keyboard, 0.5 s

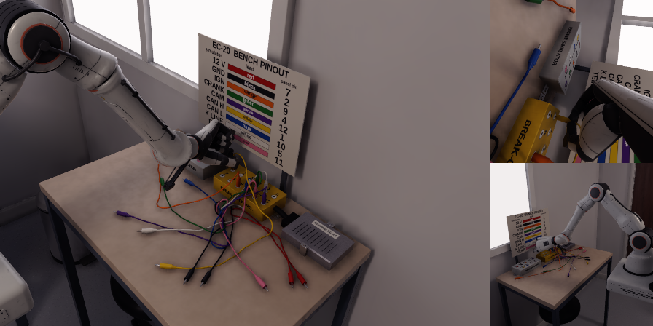R 21 692 1022, 84 50 24, -27 0 96, 0, tips 24 56 154, 26 77 156, 9 64 90, -14 60 80, -31 59 72. Base. Camera 778, 4 57 82, 100 -6 0

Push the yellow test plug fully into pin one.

> a2 f23 k1 j1
